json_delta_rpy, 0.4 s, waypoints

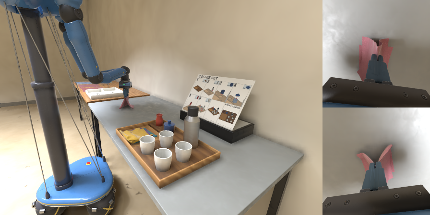R 443 26 920, 0 0 -100, -87 49 0, 2. L 491 115 910, 1 0 -100, 87 -49 1, 2. Base. Camera -15 -1266 1233, 52 80 -30, 84 -54 2

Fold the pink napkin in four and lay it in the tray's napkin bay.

{"right": {"position": {"x": 0.4, "y": 0.1, "z": 34.9}, "rotation": {"roll": -0.1, "pitch": 0.1, "yaw": 0.0}, "grip": 0.01}, "left": {"position": {"x": -0.9, "y": 0.0, "z": 35.3}, "grip": 0.00}, "base": {"forward": 0.1, "left": 0.2, "turn_left": 0.0}}
